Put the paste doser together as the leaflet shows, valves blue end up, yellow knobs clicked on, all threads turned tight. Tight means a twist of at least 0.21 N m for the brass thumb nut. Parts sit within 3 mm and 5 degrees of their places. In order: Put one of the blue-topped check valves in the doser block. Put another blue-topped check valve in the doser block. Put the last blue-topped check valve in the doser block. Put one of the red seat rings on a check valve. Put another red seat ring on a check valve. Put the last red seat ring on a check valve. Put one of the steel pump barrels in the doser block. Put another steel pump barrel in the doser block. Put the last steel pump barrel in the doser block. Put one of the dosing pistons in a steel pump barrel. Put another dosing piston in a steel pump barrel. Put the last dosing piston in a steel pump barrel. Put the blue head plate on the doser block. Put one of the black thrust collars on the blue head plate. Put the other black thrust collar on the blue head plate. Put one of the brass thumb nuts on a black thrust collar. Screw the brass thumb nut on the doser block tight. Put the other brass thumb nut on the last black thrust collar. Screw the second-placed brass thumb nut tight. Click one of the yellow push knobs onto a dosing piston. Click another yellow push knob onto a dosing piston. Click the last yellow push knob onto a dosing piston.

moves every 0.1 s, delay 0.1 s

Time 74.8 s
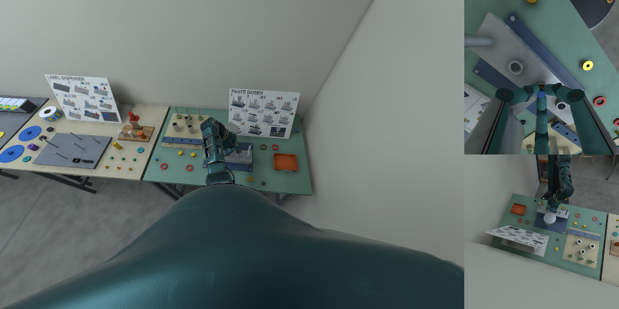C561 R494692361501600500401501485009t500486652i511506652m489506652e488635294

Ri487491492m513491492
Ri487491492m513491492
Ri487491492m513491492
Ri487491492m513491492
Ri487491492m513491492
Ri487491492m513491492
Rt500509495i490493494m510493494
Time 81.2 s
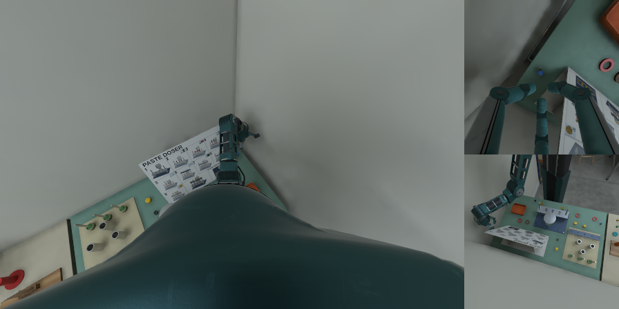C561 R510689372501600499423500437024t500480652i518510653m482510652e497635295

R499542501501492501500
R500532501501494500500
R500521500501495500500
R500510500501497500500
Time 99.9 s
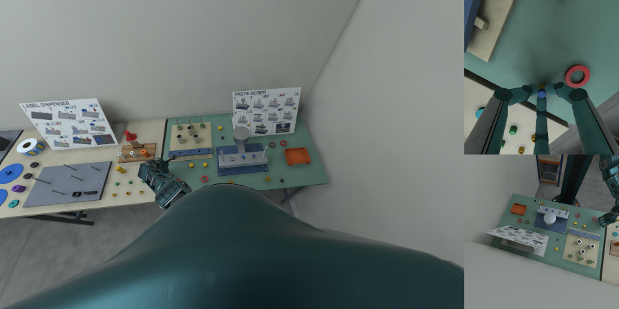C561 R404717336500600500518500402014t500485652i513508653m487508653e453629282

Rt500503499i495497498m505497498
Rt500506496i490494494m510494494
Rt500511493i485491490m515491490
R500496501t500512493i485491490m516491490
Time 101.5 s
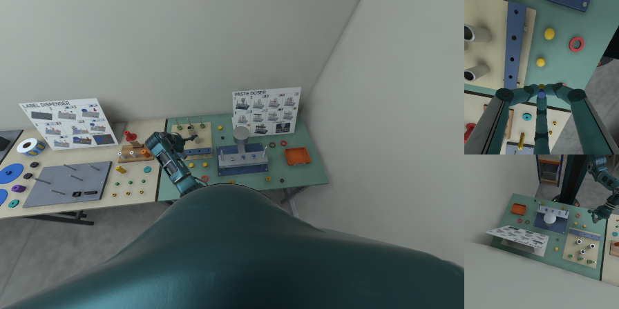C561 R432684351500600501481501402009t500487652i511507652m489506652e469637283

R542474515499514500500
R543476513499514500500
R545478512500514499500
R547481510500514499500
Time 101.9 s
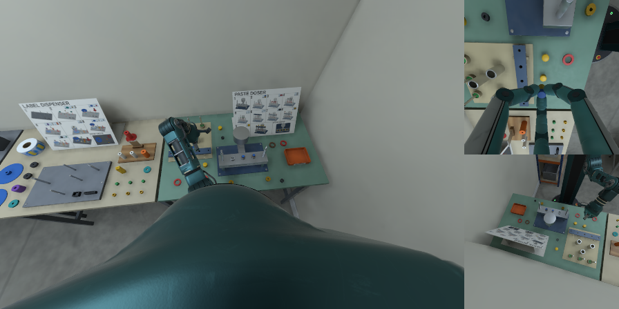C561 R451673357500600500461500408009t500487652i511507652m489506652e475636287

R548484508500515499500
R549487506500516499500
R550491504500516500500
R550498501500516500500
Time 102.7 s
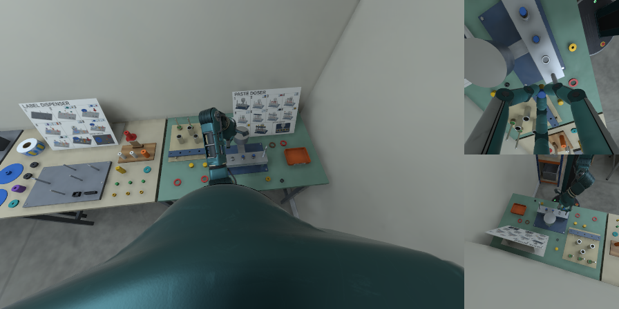C561 R495669359500600499421500439009t500487652i511507652m489506652e490638290

R513539487500507500500
R505534491500503500500
R501525495
R499515498
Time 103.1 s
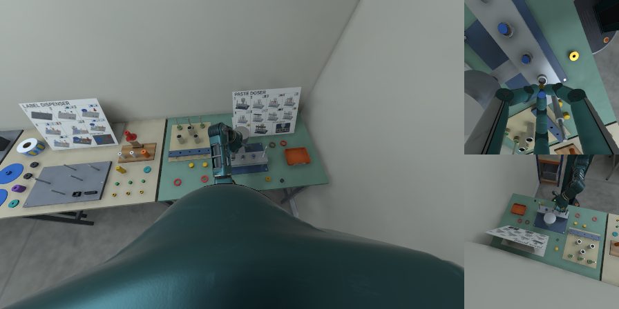C561 R501685354500600499416500446009t500487652i511507652m489506652e493643282

R499507499
hold
hold
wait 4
R501502501501500500500
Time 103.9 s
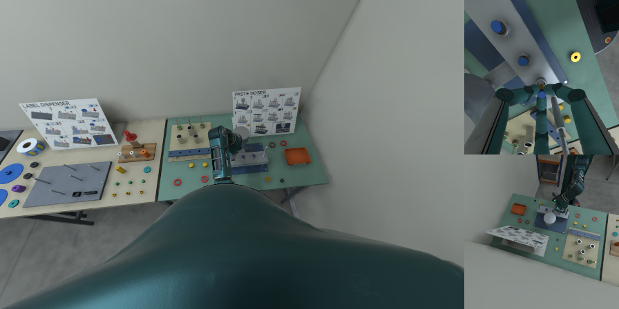C561 R501688353500600499416500446009t500487652i511507652m489506652e493643280

R501504501
R500507500
R500509500
R500509500
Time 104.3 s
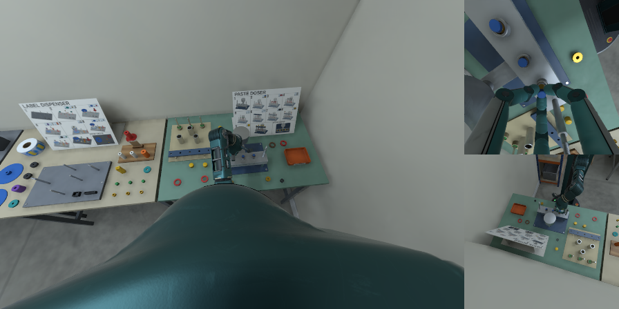C561 R501690354500600500416500446009t500487652i511507652m489506652e493643279

R500508500
hold
hold
hold
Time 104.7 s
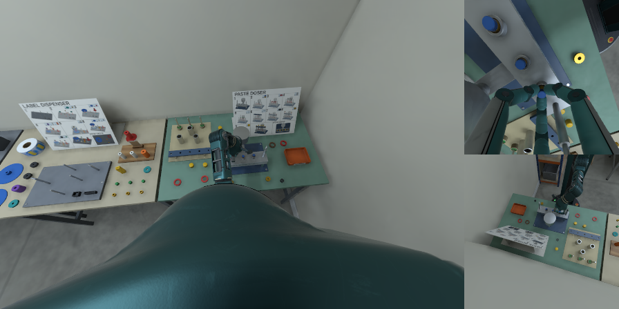C561 R501693354500600500416500446009t500487652i511507652m489506652e493644279

Ri486491492m514491492
R500500500
hold
hold
R500500500500502500500t500506497i493495496m507495496
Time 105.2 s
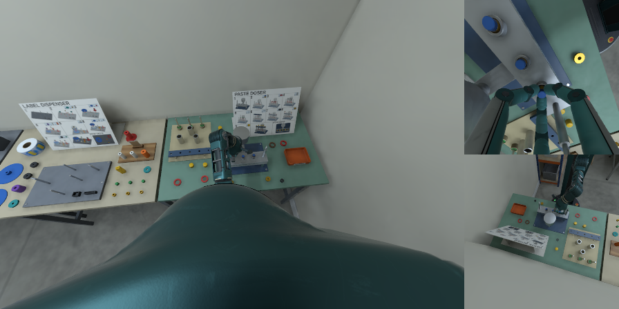C561 R501693354500600500416500446009t500487652i511507652m489506652e493644279

R500500500500503500500t500501500i499500500m501500500
R500500500500502500500t500499500i501500500m499500500
R500500500500502500500t500499500i501501500m499501500
R500495500t500498499i501501499m498501499
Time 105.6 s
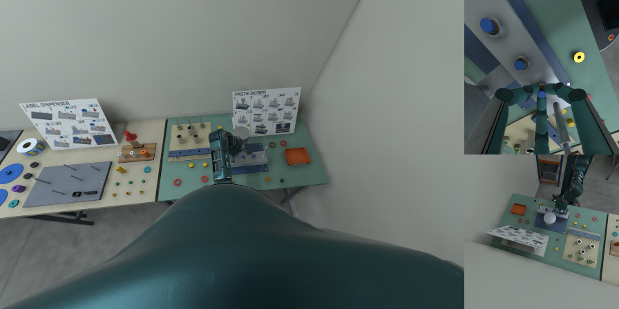C561 R501693354500600500414500448013t500485652i513507653m487507653e493643279

R500489500500501500500t500497499i502501499m498501499
R503481501500502500500t500495500i504502500m496503500
R507476502500504500500
R508477502500505500500
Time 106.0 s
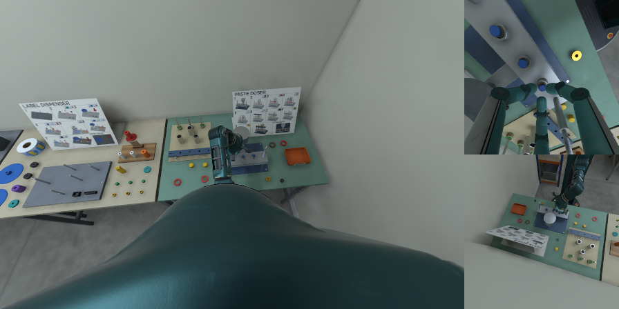C561 R502687354500600501413500451020t500481652i516509652m484509652e493643280

R506482502500504500500
R503489501
R501496500
hold
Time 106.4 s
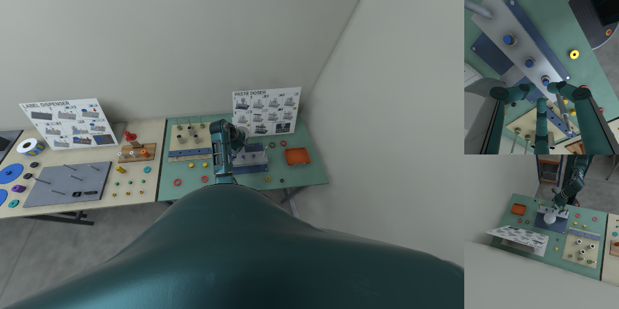C561 R504680354500600501411500455024t500480652i517510652m483510653e494642283

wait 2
Rt500497501i503502501m497502501
Rt500482506i516509505m484509505
Rt500462506i536521505m464521505
Rt500451501i547527500m453527500
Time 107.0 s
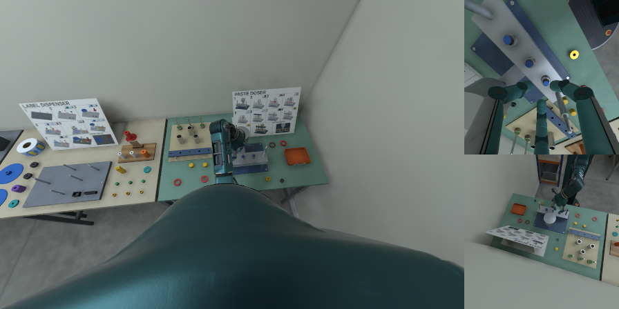C561 R504680354500600501411500455046t500468657i527515656m473516656e494642283

Rt500459495i540523495m461523495
Rt500473494
Rt500486496
hold
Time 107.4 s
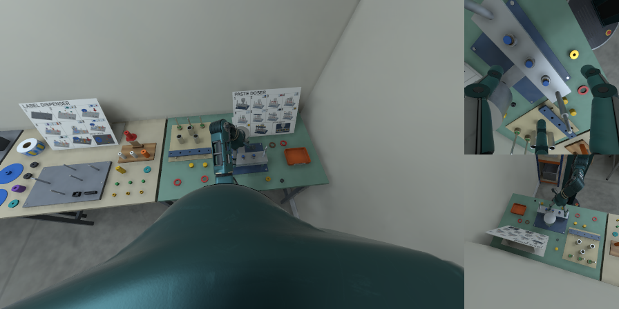C561 R504680354500600501411500455144t500420654i570540654m430540654e494642283

hold
Rt500500499
R498499500t500512500i495497499m504498499
R494497501499498500500t500514500i490494499m509495499
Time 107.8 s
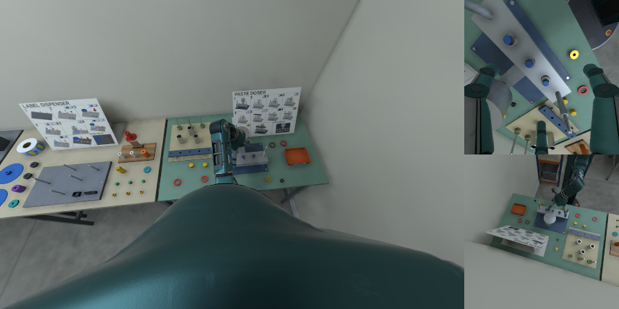C561 R504680354500600501411500455148t500415652i573542653m428542653e494642283

R487497501499496500500t500512500i490495499m509495499
R479500501500495500500t500507500i490494500m510494500
R475503501500495500500t500505500i489494500m510494500
R474505501500496500500t500504500i489494500m511494500
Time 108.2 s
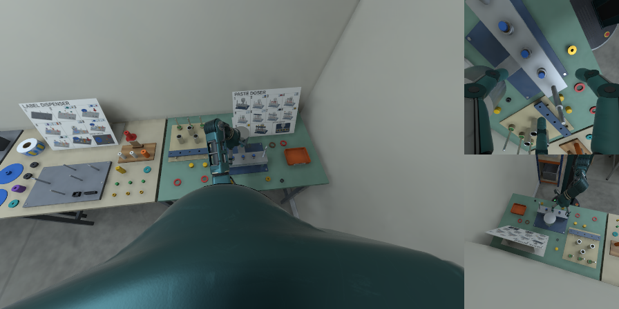C561 R498679355500600500413500451124t500430653i561535652m438536652e492641284

R474505501500496500500t500505500i489494500m510494500
R474506500500496500500t500507500i489494500m511494500
R475507498500497500500t500508500i489494500m511494500
R475507497500497500500t500509500i489494498m510494500
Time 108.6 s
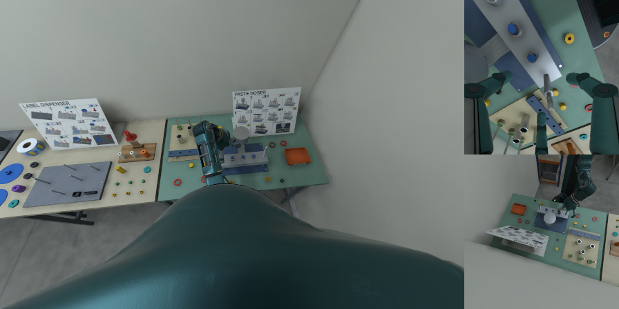C561 R485682355501600500416501445096t500438653i546526652m453527652e488641284

R475508496500497501500t500509500i490494493m510494494
R476508494500498501500t500509500i490494489m510494490
R477510492500498500500t500509500i494497492m510494486
R479511491500497500500t500511494i496498493m504498493
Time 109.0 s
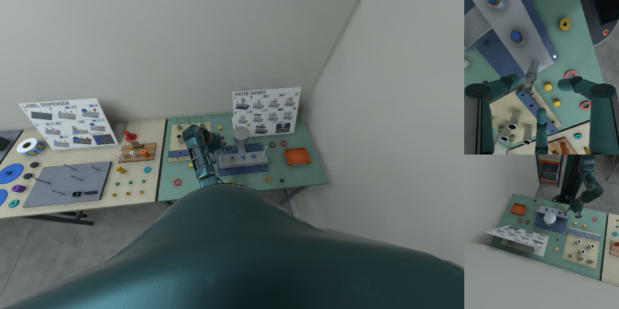C561 R476685353500600500418500442070t500448653i533519646m466520647e484641283

R480512489t500512490i497498495m503498495
R481513487500498501500t500511487i498499496m501499497
R484515485500498500500t500508494i498499498m503498497
R487516483500498500500t500503502i495497497m505497497
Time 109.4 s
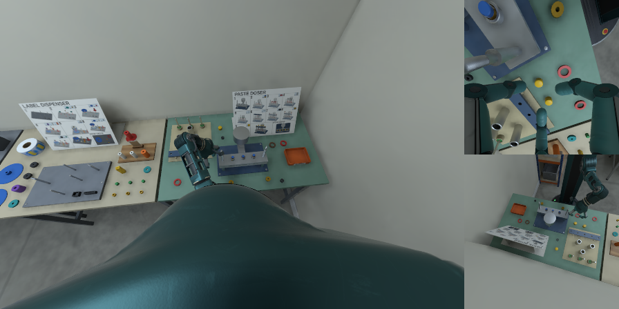C561 R467691349501600500421500439051t500464643i528516638m472516638e481642279

R489516483t500499501i500500499m499500500
R491518483t500501495i501501500
R493519484
R495520484
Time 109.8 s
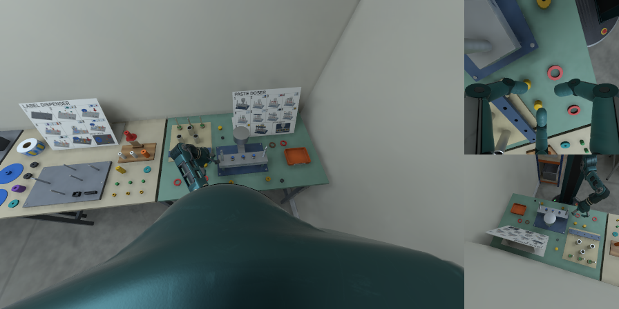C561 R461699340501600500422501438048t500467639i527516636m472516636e481644274

R496521486
R498523487500501500500
R498522489500503500500
R499521492500503500500
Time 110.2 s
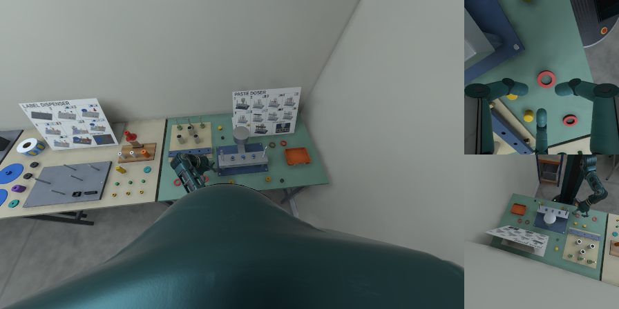C561 R459708335501600500421501438048t500468637i528516636m472516637e482646269

R500518496500503501500
R500513498500503501500
R500507500
R500503500
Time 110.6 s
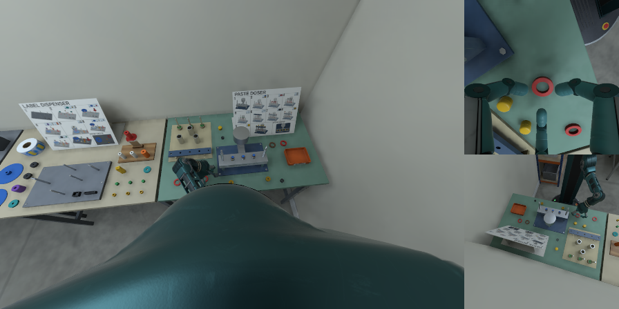C561 R459716333500600500418500443048t500468637i528516636m472516637e482646269

hold
hold
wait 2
R500507499
R500515498500500499500
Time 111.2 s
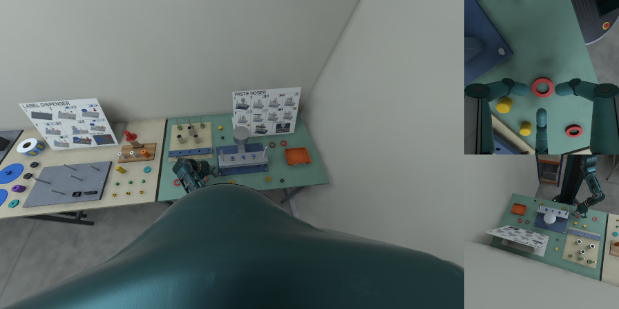C561 R459716333500600500418500443048t500468637i528516636m472516637e482645269

R499515499
R499512500500500500500
R500509500
R500507500
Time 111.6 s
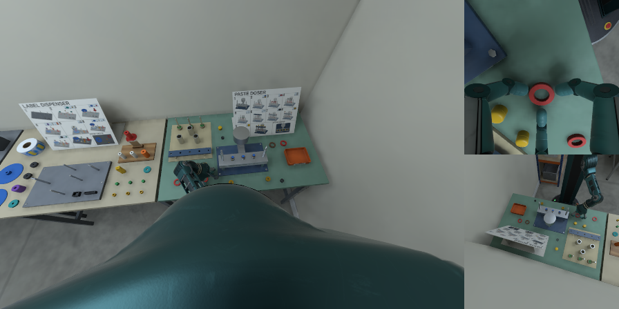C561 R459722332501600500418501442048t500468637i528516637m472516637e480645271

hold
hold
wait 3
Rt500504500i496497500m505497500
hold
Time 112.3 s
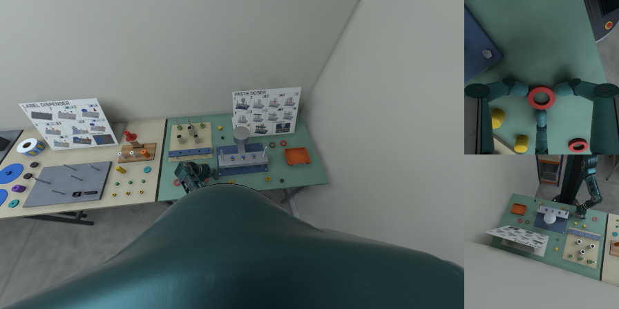C561 R459724332501600500418500443048t500468637i528516637m472516636e480645271

Ri496497500
Rt500504500i496497500m504497500
Rt500503499i498499499m502499499
Rt500505497i495497496m506497496
Rt500507496i491495494m509495494
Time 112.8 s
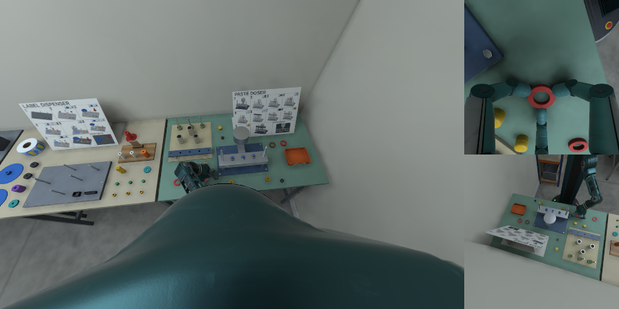C561 R459724332501600500418500443039t500472637i524514637m476514637e480645271

hold
R500498500m508495496
R500494500
R502487498
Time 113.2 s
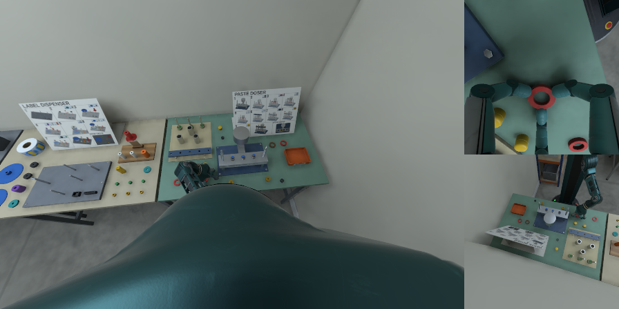C561 R459724332501600500418500443037t500473636i523513636m477513636e480645271

R505480494500502500500
R514477489
R527477483
R537477483
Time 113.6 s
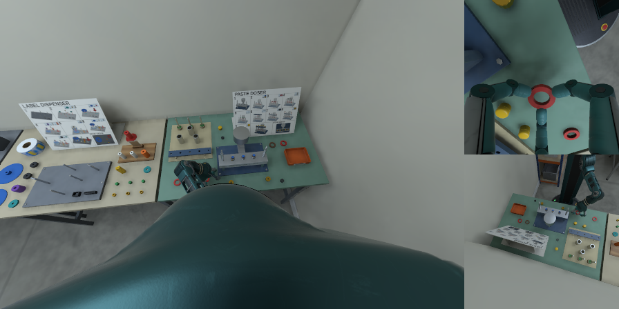C561 R463715328501600500417500444037t500473636i523513636m477513636e484647266

R543478489500498500500
R545479498500496500500
R545478506500495499500
R543478512500495499500
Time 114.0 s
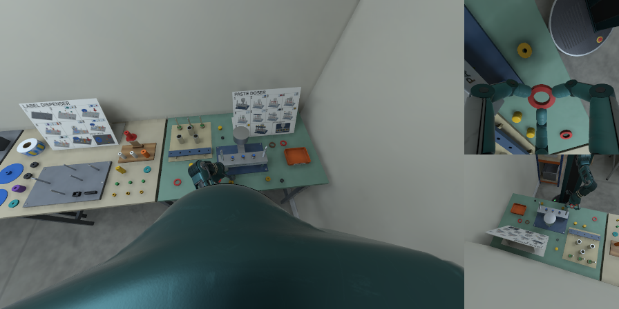C561 R482705325500600500420500441037t500473636i523513636m477513636e493650255

R541478517500495499500
R538478522500496499500
R536478526500497500500
R534479530
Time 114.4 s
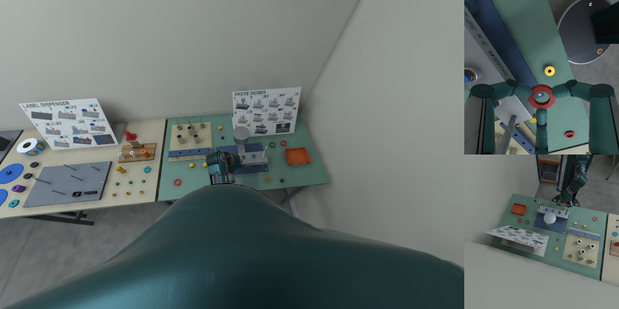C561 R498696332500600500423500436037t500473636i523513636m477513636e496649256

R531481534500500499500
R526487536500503499500
R521496536500506499500
R514504529500506499500
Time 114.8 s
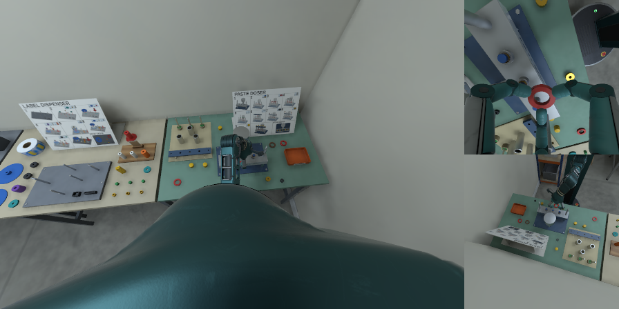C561 R512688346500600499423500436037t500473636i523513636m477513636e497647271

R506510517501505500500
R501510507501503500500
R500505501
hold
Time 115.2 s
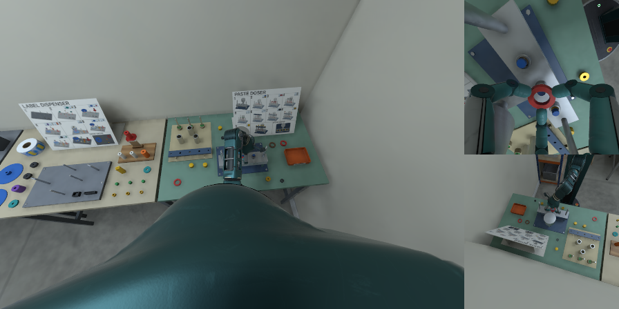C561 R516692354500600499419500442037t500473636i523513636m477513636e499643279

hold
hold
hold
hold
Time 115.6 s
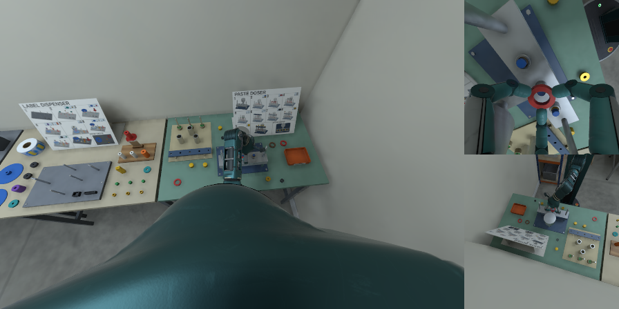C561 R516692355500600500419500442037t500473636i523513636m477513636e498644279

hold
R500505500
R500511501
R500512501
R500511501
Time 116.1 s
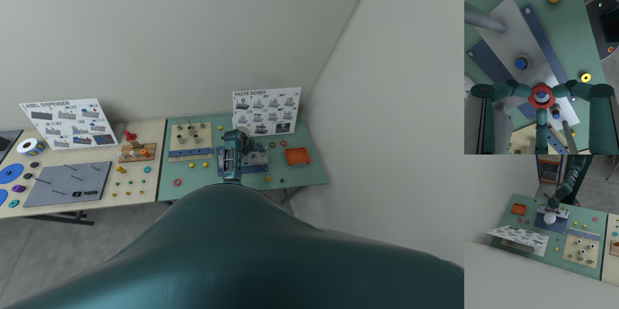C561 R516694355500600500419500442037t500473636i523513636m477513636e499644279

R500510500501500500500
R500509499
R500509500t500507496i492496497m508496497
R500507500
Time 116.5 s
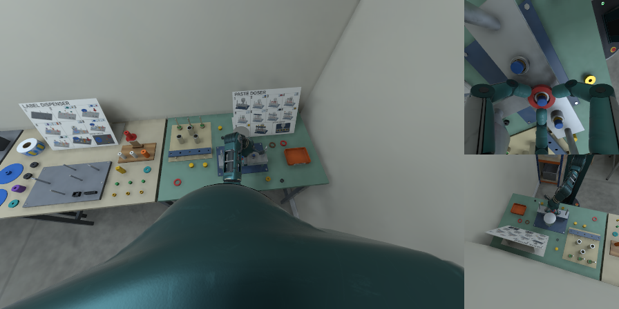C561 R516698355500600500419500442037t500473636i523513635m477513636e498644278

R500504500
hold
hold
hold
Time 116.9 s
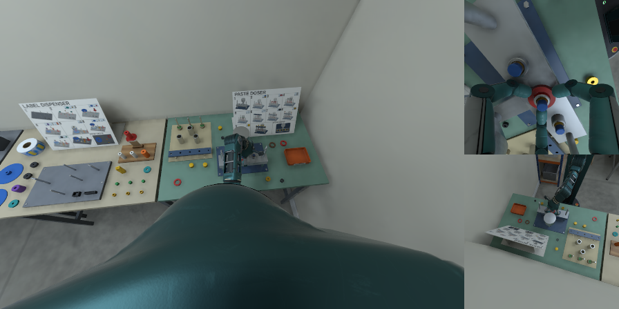C561 R516701355501600500419501442037t500473636i523513636m477514636e498644279

hold
R500501500500502500500t500503498i496498498m504498498
R500501500500503500500t500500501i499500500m501500500
R499501500500503500500t500499500i501500500m499500500
R499500500t500499500i501501500m499501500
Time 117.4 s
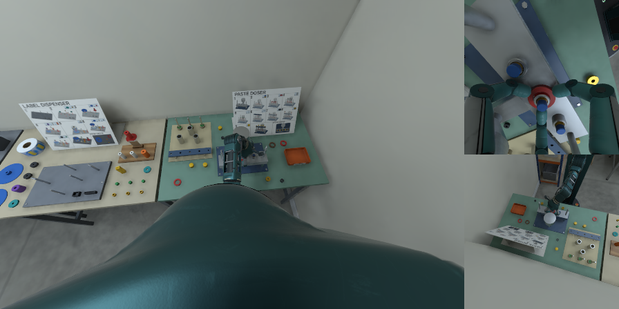C561 R516701355501600501417501444039t500472636i524514636m476514636e498644279

R500494500499501500500t500498499i502501500m498501500
R500486500t500497500i502501500m498501500
R499476498500497500500t500497500i503502500m497502500
R498470492500492500500
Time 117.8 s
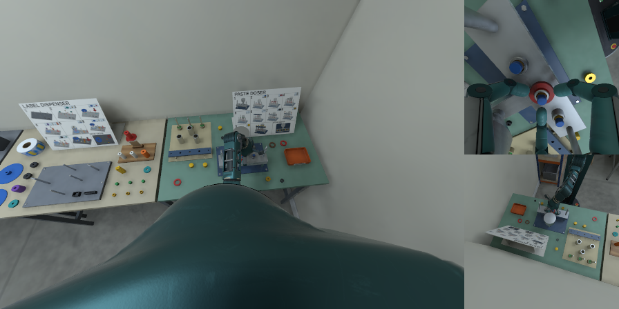C561 R516698355501600500416500445043t500470636i526515636m474515636e498644279

R492472480500487500500
R485478470500484500500
R475488465500483500500t500499501
R466498464500484500500
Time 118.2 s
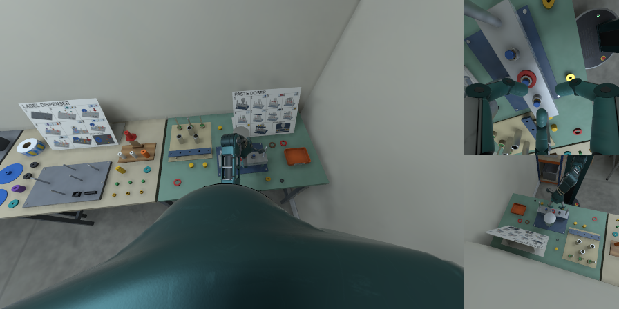C561 R510685345501600501429501429048t500468636i528516636m472516636e497646271

R460506467499486500500
R458510472499489501500
R456513478499491501500i500500501
R454514482499492501500
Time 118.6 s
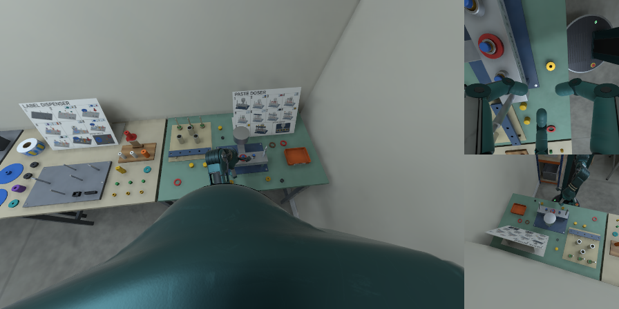C561 R493688332501600501445501417049t500467637i528516636m472516636e496650256

R452514485499493501500
R451514487500494501500
R451515490500495501500
R451515493500495501500
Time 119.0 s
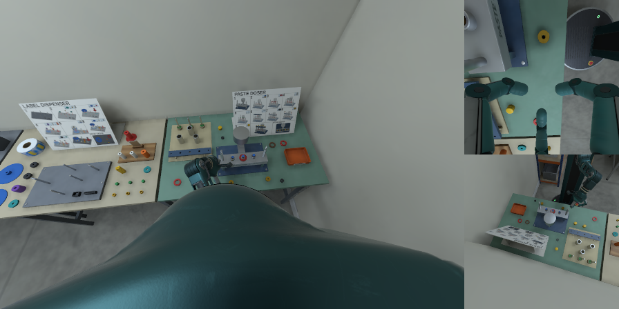C561 R471694325501600501454501411049t500467637i528516637m472516636e494650252

R450515496500495501500
R450516498500496501500
R451516500500497501500
R451516501499497500500
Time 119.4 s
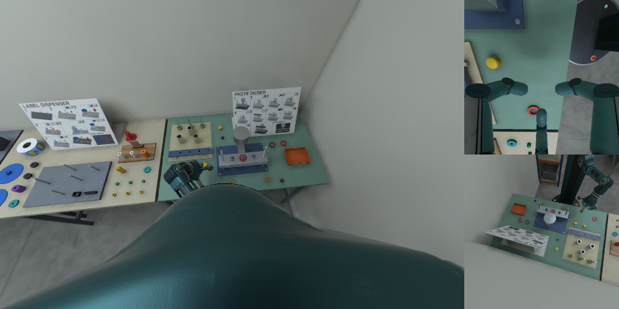C561 R449701324501600501460501408049t500467637i528516637m472516636e488649258

R452517503499497500500
R453519505500497501500
R458520506
R465520506500499501500
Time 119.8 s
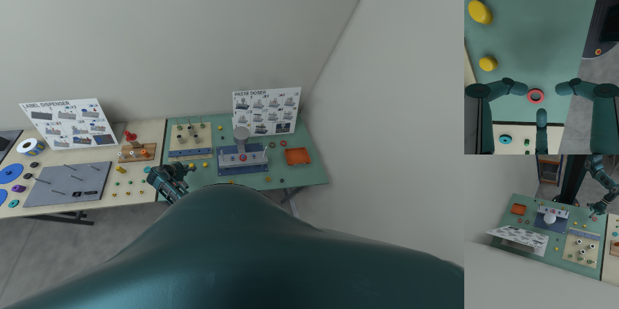C561 R431708325501600500463500407049t500467637i528516637m472516636e474644266

R477518504500501501500
R489514502500502501500
R496508501
R499502500501501500500
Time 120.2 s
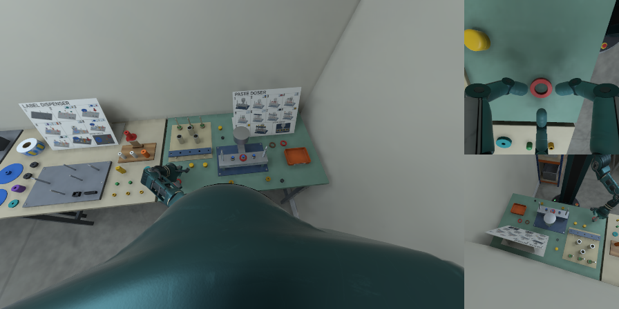C561 R420717327500600500462500407049t500467637i528516637m472516636e463638273

hold
R501500500
hold
hold
hold
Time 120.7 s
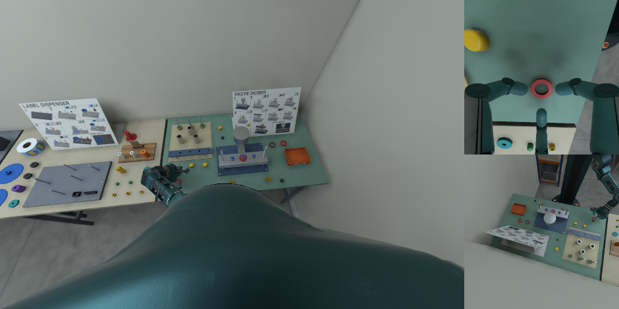C561 R420717328501600501462501408049t500467637i528516637m472516636e462638273

R499508500499500501500
R499515500
R499515500
R499512500
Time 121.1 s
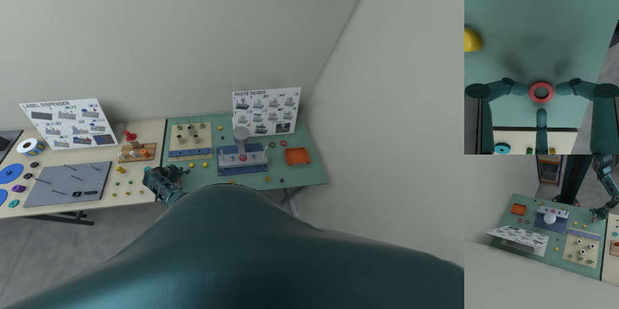C561 R419720328500600500462500408049t500467637i528516637m472516636e461637274

R500509500
R500506500
R500503500
hold
